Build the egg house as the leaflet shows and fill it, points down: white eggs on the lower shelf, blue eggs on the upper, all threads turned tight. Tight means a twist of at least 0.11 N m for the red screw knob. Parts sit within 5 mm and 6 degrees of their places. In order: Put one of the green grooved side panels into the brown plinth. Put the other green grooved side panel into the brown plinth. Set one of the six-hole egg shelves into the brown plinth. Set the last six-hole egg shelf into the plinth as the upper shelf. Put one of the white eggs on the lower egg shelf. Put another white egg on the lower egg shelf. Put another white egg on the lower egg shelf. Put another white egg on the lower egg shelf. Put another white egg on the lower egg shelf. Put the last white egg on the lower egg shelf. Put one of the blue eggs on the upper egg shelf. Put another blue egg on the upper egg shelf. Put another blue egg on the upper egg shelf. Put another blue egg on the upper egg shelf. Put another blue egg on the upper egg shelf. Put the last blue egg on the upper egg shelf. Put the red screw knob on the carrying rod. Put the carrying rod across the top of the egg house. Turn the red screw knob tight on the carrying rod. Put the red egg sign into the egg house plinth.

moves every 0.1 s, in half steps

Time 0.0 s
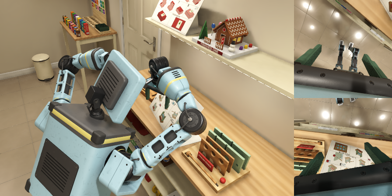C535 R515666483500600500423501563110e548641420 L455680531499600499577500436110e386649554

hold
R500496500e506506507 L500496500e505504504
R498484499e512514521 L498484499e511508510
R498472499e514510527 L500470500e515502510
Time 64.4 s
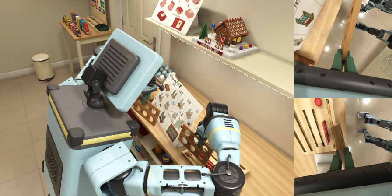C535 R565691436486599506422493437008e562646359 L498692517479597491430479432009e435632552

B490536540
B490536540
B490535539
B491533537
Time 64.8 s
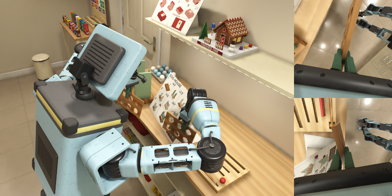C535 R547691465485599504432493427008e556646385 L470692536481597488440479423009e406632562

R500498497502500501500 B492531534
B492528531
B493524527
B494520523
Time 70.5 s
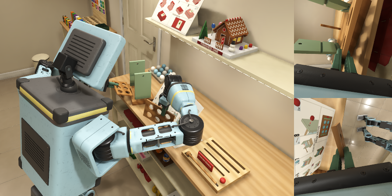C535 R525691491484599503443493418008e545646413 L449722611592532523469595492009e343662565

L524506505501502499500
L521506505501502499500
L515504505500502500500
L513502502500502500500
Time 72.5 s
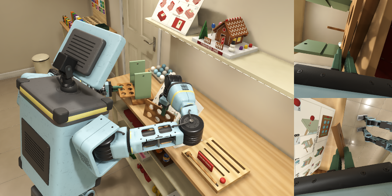C535 R525691491484599503443493418008e545646413 L456728613597504524495600500009e354678565

L510504505502500496500
L524506508503502492500
L539504510
L549500511501500499500
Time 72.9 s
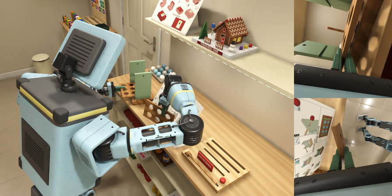C535 R525691491484599503443493418008e545646413 L462729615597500523499600501009e360681565

L556500513
L556500513
L556500513
L556498513
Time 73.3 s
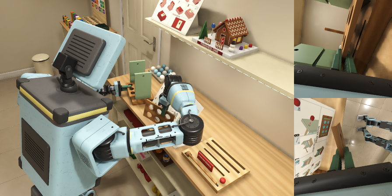C535 R525691491484599503443493418008e545646413 L475729618597500522499600501009e373683565

L548498510500498500500
L534498507
L524498505
L518498505
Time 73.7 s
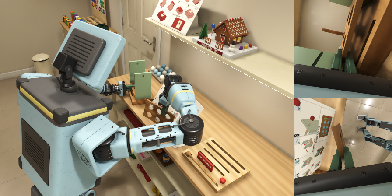C535 R525691491484599503443493418008e545646413 L482729620597500523499600501009e382685563

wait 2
L503498500
hold
L503498500501500499511
hold
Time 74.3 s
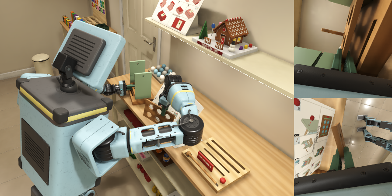C535 R525691491484599503443493418008e545646413 L482729620597500523500600501014e384685563

hold
hold
L497502500
L484502498
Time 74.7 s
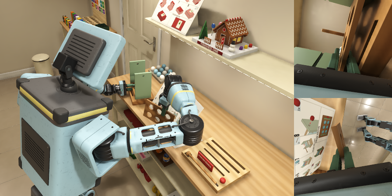C535 R525691491484599503443493418008e545646413 L483729620597500523500600502020e384685563

L469502493
L447498490499500501500
L428490491
L422468505494504503500
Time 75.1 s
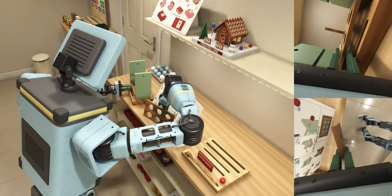C535 R525691491484599503443493418008e545646413 L472728618597500523499600501020e371682565

L424446519489508505533
L426430526487508507500
L423428523487506510500
L420430518486504511500
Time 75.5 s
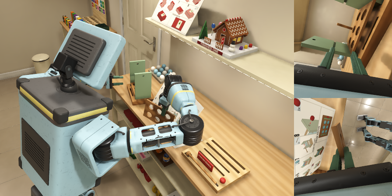C535 R525691491484599503443493418008e545646413 L455714622598507519494599492051e355668568

L416430513486504511500
L415432512484502507500
L416434513482498501500
L430444514480498494500
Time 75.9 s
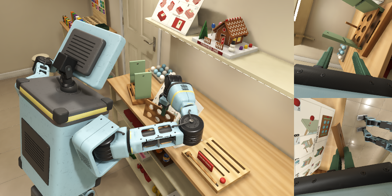C535 R525691491484599503443493418008e545646413 L439701625598514517489598481053e339655564

L449456513483498488500
L473476509492498491500
hold
hold
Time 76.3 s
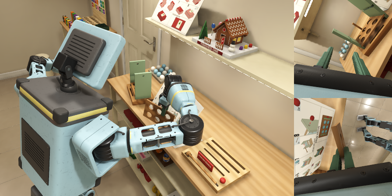C535 R525691491484599503443493418008e545646413 L429693626598510517495596472053e334654562

hold
hold
B500501499
B501503497
B501506494
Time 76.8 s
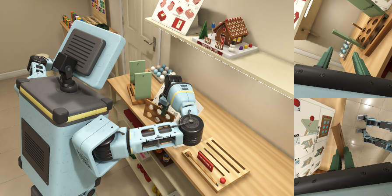C535 R525691491484599503442493419008e544646413 L430693627598510517495596472053e334654563

B501509491
B502512489
L499500501499500499500 B502514487
B502516485
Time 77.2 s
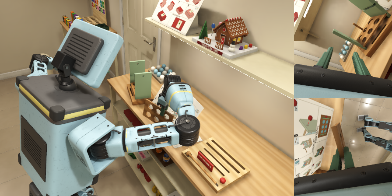C535 R524691491484599503440493421008e540646413 L433693630599509514495596472053e335654569

B503518482
B504520480
B504522478
B504524476
